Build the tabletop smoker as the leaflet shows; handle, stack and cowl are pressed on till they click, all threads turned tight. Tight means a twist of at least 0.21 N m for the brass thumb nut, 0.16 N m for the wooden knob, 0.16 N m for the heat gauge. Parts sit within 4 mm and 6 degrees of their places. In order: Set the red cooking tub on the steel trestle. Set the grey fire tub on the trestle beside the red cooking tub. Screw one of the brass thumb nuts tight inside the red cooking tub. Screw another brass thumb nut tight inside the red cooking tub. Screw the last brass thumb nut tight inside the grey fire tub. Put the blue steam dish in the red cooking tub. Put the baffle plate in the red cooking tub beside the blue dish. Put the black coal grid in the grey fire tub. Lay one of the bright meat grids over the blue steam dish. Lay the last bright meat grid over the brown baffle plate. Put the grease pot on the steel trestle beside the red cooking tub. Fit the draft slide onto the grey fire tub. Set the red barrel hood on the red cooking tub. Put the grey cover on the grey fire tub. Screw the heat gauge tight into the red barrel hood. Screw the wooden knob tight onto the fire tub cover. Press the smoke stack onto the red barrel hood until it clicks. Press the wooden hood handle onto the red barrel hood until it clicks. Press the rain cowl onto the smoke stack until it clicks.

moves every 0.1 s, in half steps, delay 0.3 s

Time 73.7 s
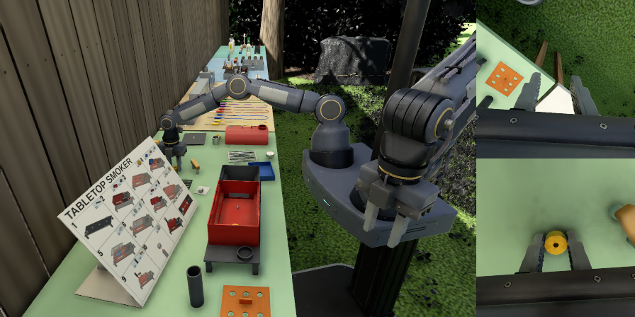C528 R432667530500600500599500486027e504576530 L567597353500600500555500416039e627511395

R502474501
R502456501
R503444499
R503450499
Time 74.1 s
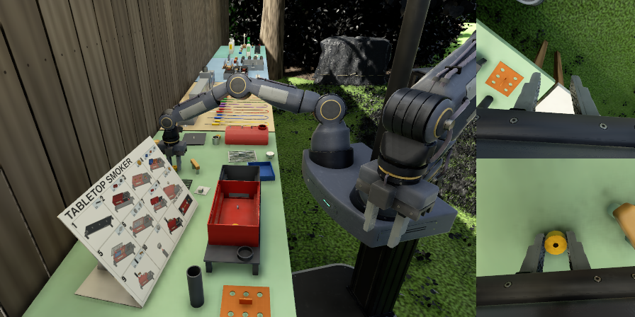C528 R432666530500600500599500486027e504575530 L567597353500600500555500416039e627511395

R503466499
hold
R503494499
R502498501
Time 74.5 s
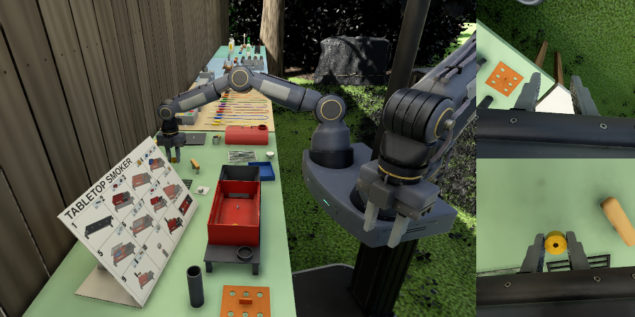C528 R432656530500600500599500486027e505569530 L567597353500600500555500416039e627511395

hold
R503496499
R503482499
R506464494500494500500
R523444472500474500500
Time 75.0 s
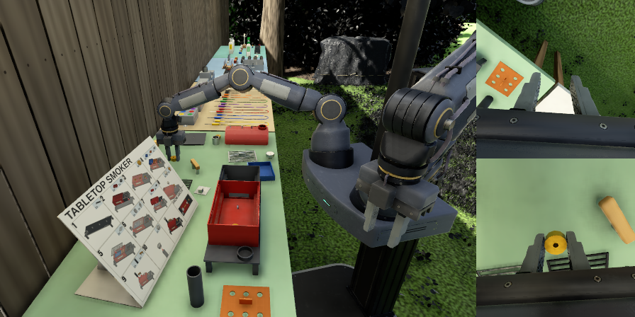C528 R432655530500600500599500486027e506568530 L567597353500600500555500416039e627511395

R545436448500452500500
R564438426500430500500
R575452412500416500500
R578466407500412500500
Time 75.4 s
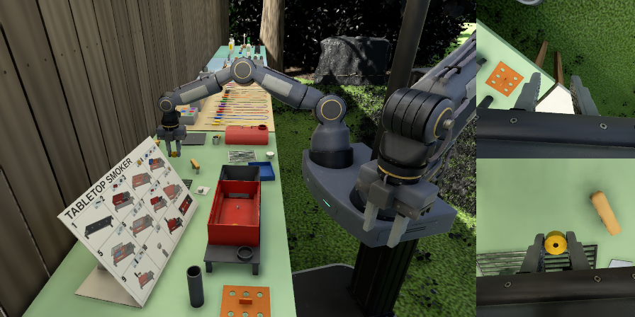C528 R435647526500600500600500499027e508562530 L567597353500600500555500416039e627511395

R581470402498408499500
R583474403498408499500
R581476406500410500500
R580476403500410500500
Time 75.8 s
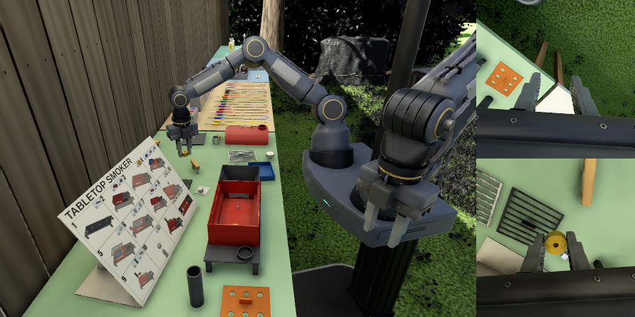C528 R451637506500600500581500559027e517545529 L567597353500600500555500416039e627511395

R581476402500408500500
R580476403500408500500
R583476403500408500500e505492484
R582476404499410497500
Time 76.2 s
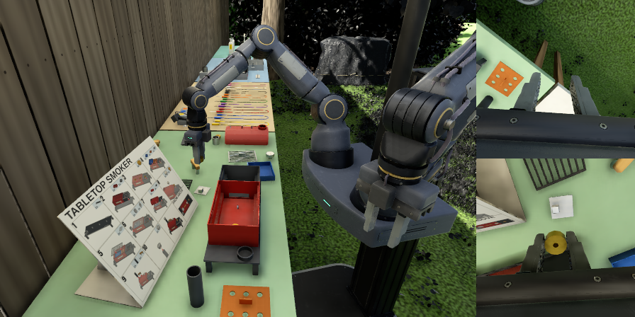C528 R468632485499600500526500597027e523536527 L567597353500600500555500416039e627511395

R579480405499410497500
R578492407500412500500
R575510412500416500500
R556538436500438500500
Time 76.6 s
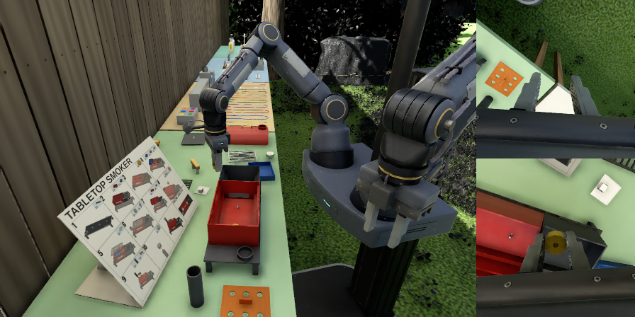C528 R486627464500600500458500591027e524534523 L567597353500600500555500416039e627511395

R536562459498460499500
R518560481498480499500
R505544496
R502520501
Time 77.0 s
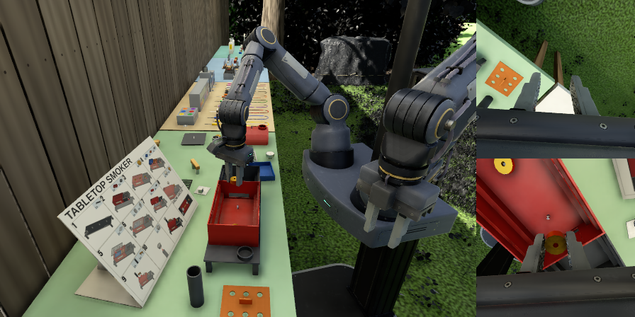C528 R499632447500600501417499555027e521536514 L567597353500600500555500416039e627511395

hold
hold
R501498503
hold
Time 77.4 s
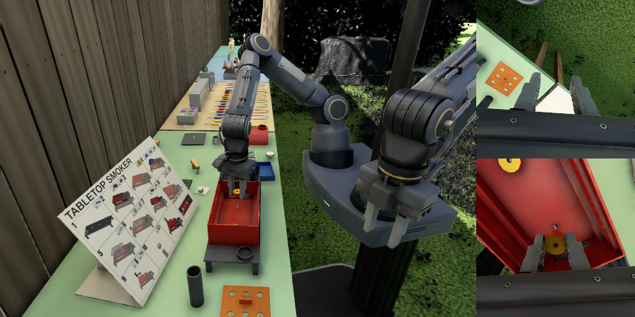C528 R501640445500600500414500551027e516541510 L567597353500600500555500416039e627511395

hold
R501500503
hold
hold
R501498503
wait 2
R503508502
R503518502500498500500
R503532502
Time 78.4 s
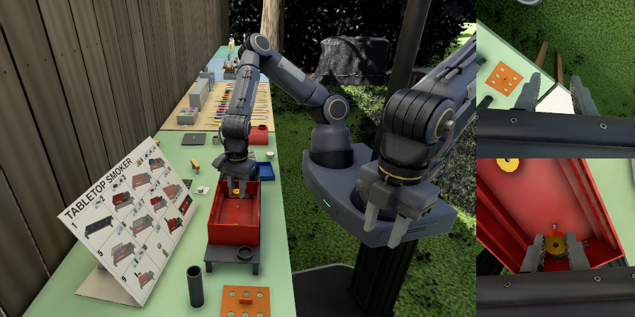C528 R500640446500600500414500551027e516541511 L567597353500600500555500416039e627511395

R502540501
R502532501
R502520501499500502500
R503514502
